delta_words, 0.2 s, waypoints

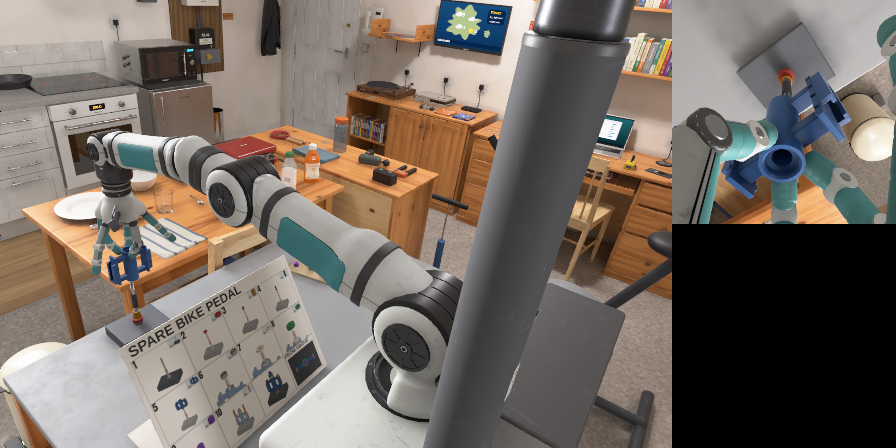R -453 603 928, 0 100 0, -79 0 62, 24, tips 0 -21 146, 89 -29 145, 12 15 147, -12 16 147, -100 -32 140. Base. Camera 1721, 3 47 88, 100 -7 0

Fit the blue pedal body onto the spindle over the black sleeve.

R left 3 down 2 tipaway 0 close 15t499512494i500500500m494495497r508488493l500500500 B505503500
